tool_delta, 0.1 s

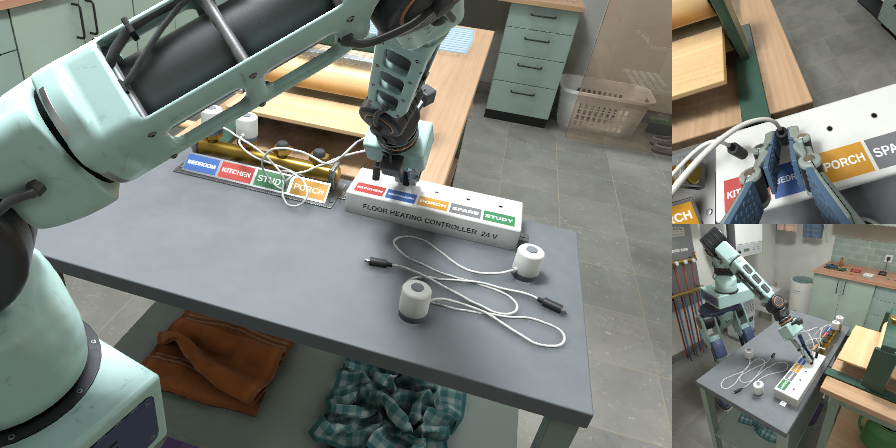R 165 462 888, 25 71 66, 94 -1 -35, 13. Base. Camera 538, 4 55 84, 100 -8 0

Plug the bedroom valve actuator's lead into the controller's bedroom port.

R478499518501497500487 B500500500
